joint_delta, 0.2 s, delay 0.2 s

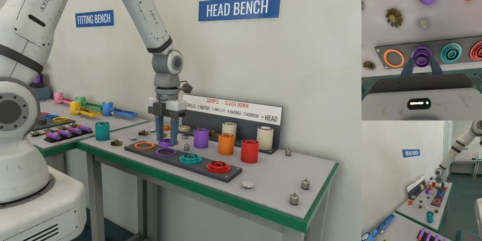R joints 6 22 124 0 35 -6, 480 -46 57, -1 0 -100, 0 -100 0, 42. Torso joints 418. Camera -137 -569 315, 77 59 -24, 61 -79 2

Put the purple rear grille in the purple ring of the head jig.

R500503500502496499491
